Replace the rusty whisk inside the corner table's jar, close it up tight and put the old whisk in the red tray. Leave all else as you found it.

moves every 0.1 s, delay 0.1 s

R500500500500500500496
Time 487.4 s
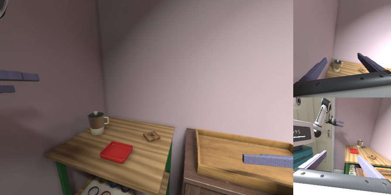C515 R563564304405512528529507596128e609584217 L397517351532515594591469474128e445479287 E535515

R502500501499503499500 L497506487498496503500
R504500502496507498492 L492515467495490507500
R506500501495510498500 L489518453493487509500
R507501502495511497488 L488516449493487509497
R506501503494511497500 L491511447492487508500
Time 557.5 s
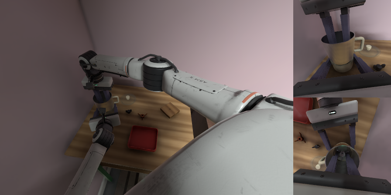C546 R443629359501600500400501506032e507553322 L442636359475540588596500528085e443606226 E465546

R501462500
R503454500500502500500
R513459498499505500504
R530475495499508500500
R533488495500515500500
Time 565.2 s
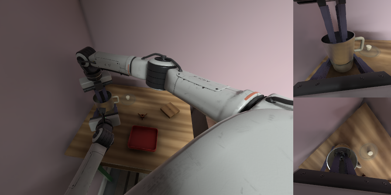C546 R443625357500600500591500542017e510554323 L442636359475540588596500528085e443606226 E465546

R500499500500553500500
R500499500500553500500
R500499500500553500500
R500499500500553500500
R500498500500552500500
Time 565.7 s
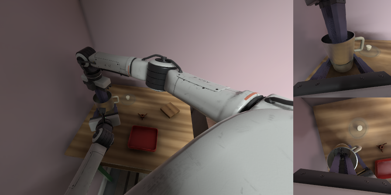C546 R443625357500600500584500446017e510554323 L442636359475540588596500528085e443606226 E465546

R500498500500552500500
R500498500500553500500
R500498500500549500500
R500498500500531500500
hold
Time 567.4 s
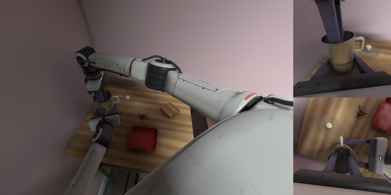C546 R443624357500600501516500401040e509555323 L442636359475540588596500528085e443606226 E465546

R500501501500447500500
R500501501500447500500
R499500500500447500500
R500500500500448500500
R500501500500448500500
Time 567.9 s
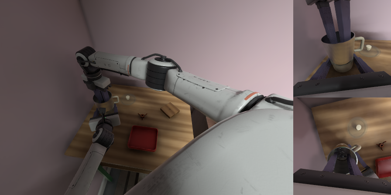C546 R443624357500600500592500461040e510554323 L442636359475540588596500528085e443606226 E465546

R500501500500447500500
R500500500500447500500
R500500500500448500500
R500501501500448500500
R500501501500447500500
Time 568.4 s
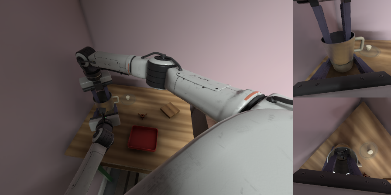C546 R443625357500600500583500556040e510553324 L442636359475540588596500528085e443606226 E465546

R500500500499447500500
R500500500499447500500
R499500500500447500500
R499501500500448501500
R500501500500448500500
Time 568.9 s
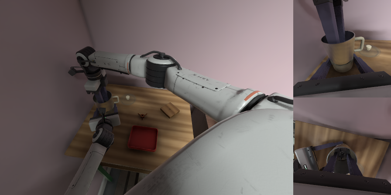C546 R443625357500600500498500600040e509552323 L442636359475540588596500528085e443606226 E465546

R501501500500447500500
R500500500500447500500
R500500501500447500500
R500500500500447500500
R500501500500448500500
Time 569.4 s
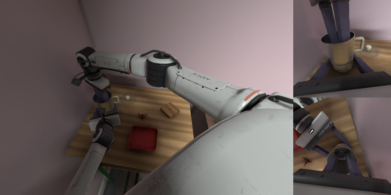C546 R443625357500600500415500552040e510551324 L442636359475540588596500528085e443606226 E465546

R500501501500448500500
R500500500500447500500
R499500500500447500500
R500500501500448500500
R500500500500460500500
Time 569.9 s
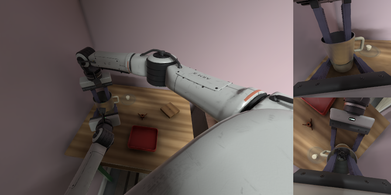C546 R443625357500600500410500456040e510550324 L442636359475540588596500528085e443606226 E465546

R500501500500480500500
R500501500
hold
hold
R500500500500500500460
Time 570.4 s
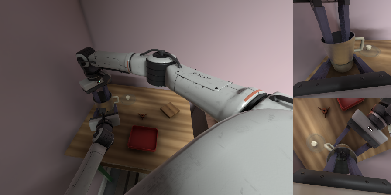C546 R443625357500600500432500426040e510550324 L442636359475540588596500528085e443606226 E465546

hold
hold
hold
hold
hold
R500500500500512500500
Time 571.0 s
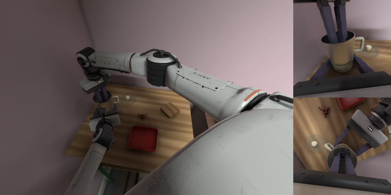C546 R443625357500600500432500426017e510550324 L442636359475540588596500528085e443606226 E465546

R500500500500533500500e499505499
R500500500500547500500
R500500500500551500500
R500500500500552500500
R500500500500552500500
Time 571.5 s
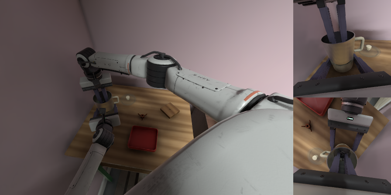C546 R443625357500600500401500489017e510552324 L442637359475540588596500528085e443606226 E465546

R500500500499552500500
R500500500499552500500
R500500500500552500500
R500500500500552500500
R500500500500552500500
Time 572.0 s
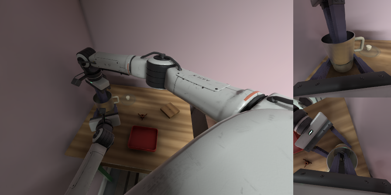C546 R443625357500600500429500570017e510552323 L442637359475540588596500528085e443606226 E465546

R500500500500552500500
R500500500500552500500
R500500500500552500500
R500500500499551500500
R500500500499551500500
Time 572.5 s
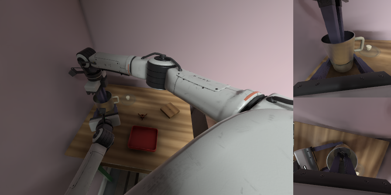C546 R443626357500600500519500598017e510553323 L442637359475540588596500528085e443606226 E465546

R500500500500552500500
R500500500500552500500
R500500500499552500500
R500500500500552500500
R500500500500552500500
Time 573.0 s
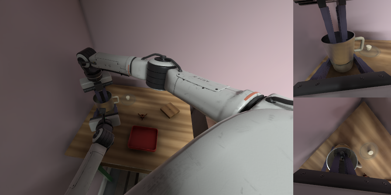C546 R443626357500600500592500539017e510554323 L442637359475540588596500528085e443606226 E465546

R500500500500552500500
R500500500499552500500
R500500500499552500500
R500500500500540500523
R500500500500519500500
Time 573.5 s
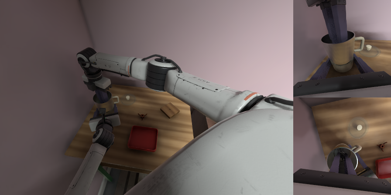C546 R443626357500600500583500445017e510554323 L442637359475540588596500528085e443606226 E465546

hold
hold
hold
hold
R500500500500489500500
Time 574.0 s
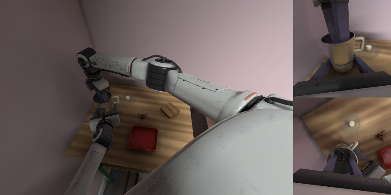C546 R443626357500600500573500431040e510555323 L442637359475540588596500528085e443606226 E465546

R500500500500468500500
R500501501500454500500
R500501501500450500500
R499500500500450500500
R499500500500449500500
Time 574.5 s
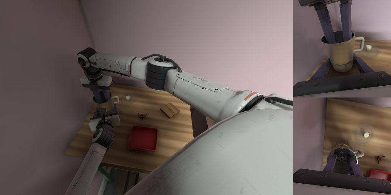C546 R443626357500600500600500494040e510554323 L442637359475540588596500528085e443606226 E465546

R500500500500449500500
R500500500500450501500
R500500500500450501500
R500500500500449500500
R500500500500449500500
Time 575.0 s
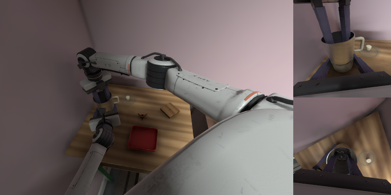C546 R443626357500600500554500584040e510553323 L442637359475540588596500528085e443606226 E465546

R500500500500450500500e500503499
R500500501500450500500
R499501500500449500500
R499501500500449500500
R500500500500450500500
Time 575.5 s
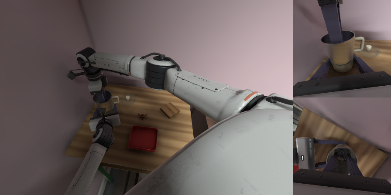C546 R443626357500600500471500596040e509553323 L442637359475540588596500528085e443606226 E465546

R500500500500450501500
R500500500500449500500
R500500500500449500500
R500500500500450500500
R501501501500461500500
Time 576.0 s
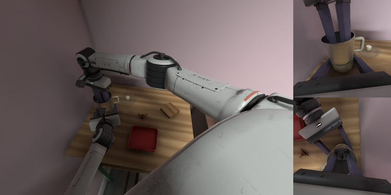C546 R442625357500600500405500531040e510552323 L442637359475540588596500528085e443606226 E465546

R500500501500481500500
R500500500
hold
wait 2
R500501501500500500460
hold
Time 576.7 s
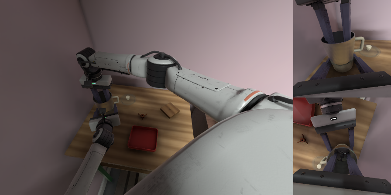C546 R443625357500600500400500505040e510552324 L442637359475540588596500528085e443606226 E465546

hold
hold
hold
hold
R500500500500504500500
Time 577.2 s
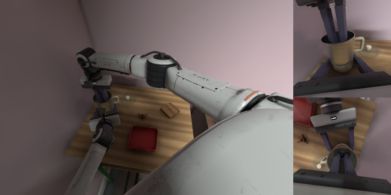C546 R443626357500600500400500505017e510552324 L442637359475540588596500528085e443606226 E465546

R500500500500522500500
R500500500500541500500
R500500500500550500500
R500500500500552500500
R500500500499552500500
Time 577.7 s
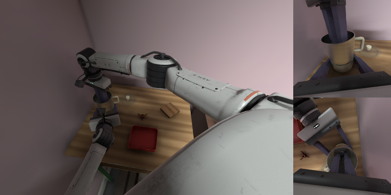C546 R443626357500600500416500554017e510552324 L442637359475540588596500528085e443606226 E465546

R500500500499552500500
R500500500500552500500
R500500500500551500500
R499500500500551500500
R499500500500552500500
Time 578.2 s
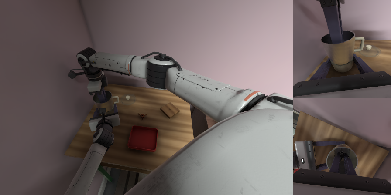C546 R443626357500600500498500600017e510553324 L442637359475540588596500528085e443606226 E465546

R499500500500552500500
R500500500500552500500
R500500500499552500500
R500500500499552500500
R500500500500552500500
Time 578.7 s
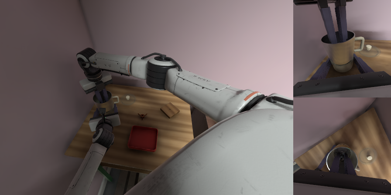C546 R443626357500600500582500557017e510553323 L442637359475540588596500528085e443606226 E465546

R500500500500551500500e500505499
R500500500500551500500
R500500500500552500500
R500500500500552500500
R500500500500552500500
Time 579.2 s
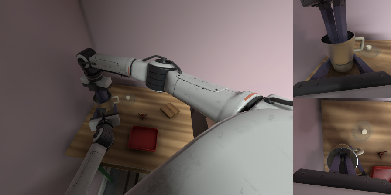C546 R443626357500600500593500463017e510555323 L442637359475540588596500528085e443606226 E465546

R500500500500552500500
R500500500500552500500
R500500500499552500500
R500500500499548500500
R500500500500530500500
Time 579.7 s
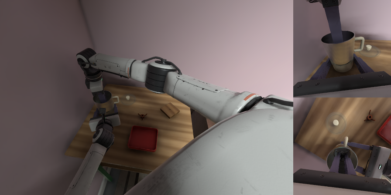C546 R443626357500600500521500402017e509556322 L442637359475540588596500528085e443606226 E465546

hold
hold
hold
R500500500500500500523
hold
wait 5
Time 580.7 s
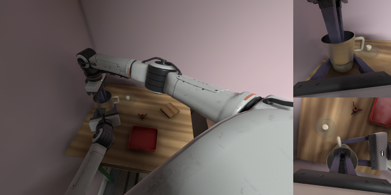C546 R443626357500600500494500400025e509556322 L442637359475540588596500528085e443606226 E465546

hold
R500500501500488500500
R500500501500467500500
R500500500500453500500
R500500500500448500500
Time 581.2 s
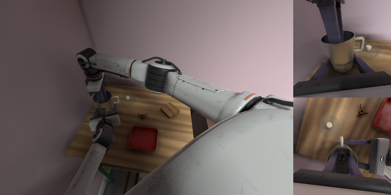C546 R443626357500600500518500402040e509556322 L442637359475540588596500528085e443606226 E465546

R500500500500447500500
R500501500500447500500
R499500500500448500500
R499500500500448500500
R500500501500447500500
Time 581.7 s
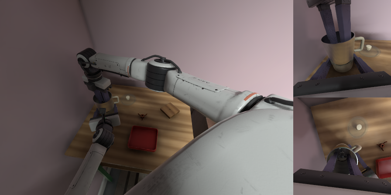C546 R443626357500600500592500461040e509554323 L442637359475540588596500528085e443606226 E465546

R500500500500447501500
R500500500500448501500
R500500501500448500500
R500501500500448500500
R500501500500447500500
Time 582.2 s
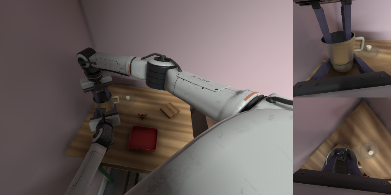C546 R443626357500600500583500556040e509553323 L442637359475540588596500528085e443606226 E465546

R500500501500447500500
R499500500500448500500
R500500500500448500500
R500500500500447501500
R500500500500447501500
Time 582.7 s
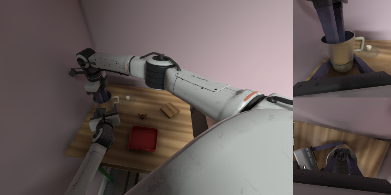C546 R442626357500600500498500600040e509552323 L442637359475540588596500528085e443606226 E465546

R500500500500448500500
R500500501500448500500
R500500500500448500500
R500501500500448500500
R500501500500447500500
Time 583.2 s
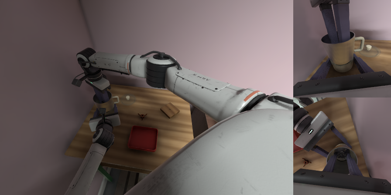C546 R443626357500600500415500553040e510552324 L442637359475540588596500528085e443606226 E465546

R500500500500447500500
R500500500500448500500
R500500500500448500500
R500500500500447500500
R500500501500459500500
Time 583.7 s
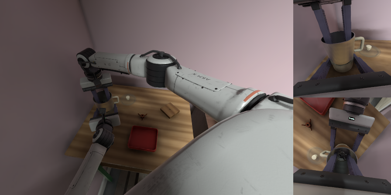C546 R443626357500600500410500457040e509551324 L442637359475540588596500528085e443606226 E465546

R500500501500481500500
hold
hold
hold
R500500500500500500460
hold
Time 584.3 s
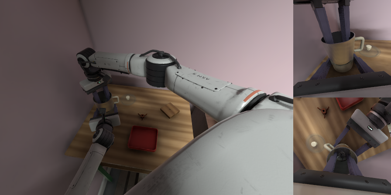C546 R443626357500600500431500427040e509551324 L442637359475540588596500528085e443606226 E465546

hold
hold
hold
hold
R500501500500512500500
R500501500500533500500e500504500
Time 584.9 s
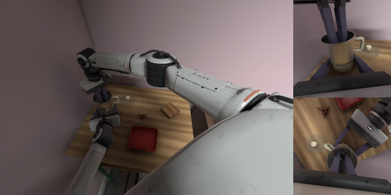C546 R443626357500600500431500427017e509551324 L442637359475540588596500528085e443606226 E465546

R500501500500548500500
R500501500500553500500
R500501500500553500500
R500501500500553500500
R500501500500553500500
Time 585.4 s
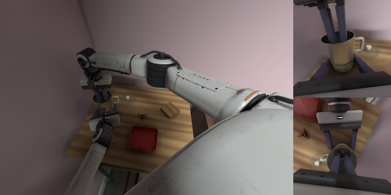C546 R443626357500600500400500502017e510552324 L442637359475540588596500528085e443606226 E465546

R500501500500553500500
R500501500499553500500
R500501500499553500500
R500501500500554500500
R500501500500554499500
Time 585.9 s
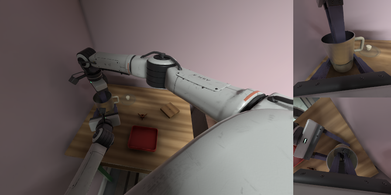C546 R442626357500600500448500585017e510552324 L442637359475540588596500528085e443606226 E465546

R500501500499553500500
R500501500500553500500
R500501500500553500500
R500501500500553500500
R500501500499553500500e499506498
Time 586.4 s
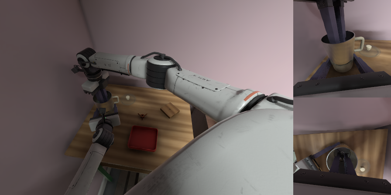C546 R443626357500600500545500589017e510553324 L442637359475540588596500528085e443606226 E465546

R500501500499553500500
R500501500500553500500
R500501500500553500500
R500501500500554500500
R500501500500554500500
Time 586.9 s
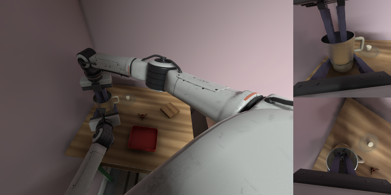C546 R443626357500600500600500510017e510555323 L442637359475540588596500528085e443606226 E465546

R500501500499553500500
R500501500499553500500
R500501500500553500500
R500501500500553500500
R500501500500541500500
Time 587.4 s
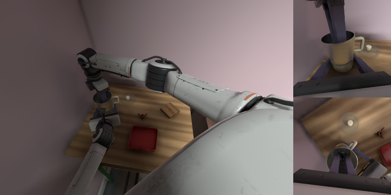C546 R443626357500600500561500421017e510556323 L442637359475540588596500528085e443606226 E465546

R500501500500520500500
hold
hold
R500501500499501500523
hold
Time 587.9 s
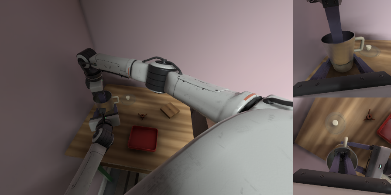C546 R443626357500600501529501404017e510556323 L442637359475540588596500527085e443606226 E465546

hold
hold
hold
R499499500
R499495501
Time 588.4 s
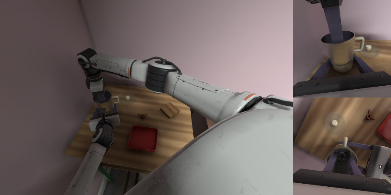C546 R443626357500600500528500404040e510556323 L442637359475540588596500528085e443606226 E465546

R499477501501500500500
R501458501502499500505
R510454505505497501500
R518462509507493502500
R514479507506478500500
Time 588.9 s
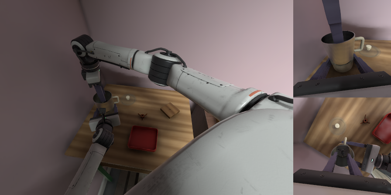C546 R444611358499600504530504405040e514550327 L442637359475540588596500528085e443606226 E465546

R505494502503462497500
R500501500501454496500
R500501501501453496500
R500501500501453496500
R499500500501453496500
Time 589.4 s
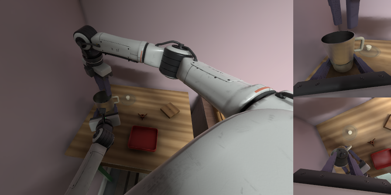C546 R448606359497600509583508444045e521548330 L442637359475540588596500528085e443606226 E465546

R500500501501453496500
R503500502503456496500
R517502509508470499500
R533504516513485503503
R541506519516491505500
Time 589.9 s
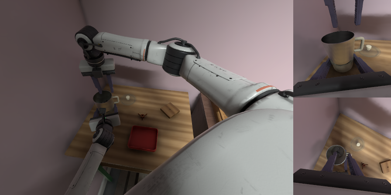C546 R451606361496599513598501520045e526547332 L442637359475540588596500528085e444606226 E465546

R540506518516492505504
R535509516515493504500
R530514515515493504506
R519524511516493505500
R508530506515493504500
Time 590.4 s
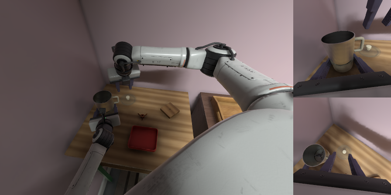C546 R471611371483590541594502535051e557551336 L442637359475540588596500528085e443606226 E465546

R501521502509496502500
R499507501503499501500
R499501500
hold
hold
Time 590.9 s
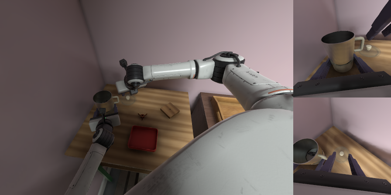C546 R473619372476582552591500541051e564556334 L442637359475540588596500528085e443606226 E465546

hold
R498515506
R495529511
R495532512
R496526511
R496521509
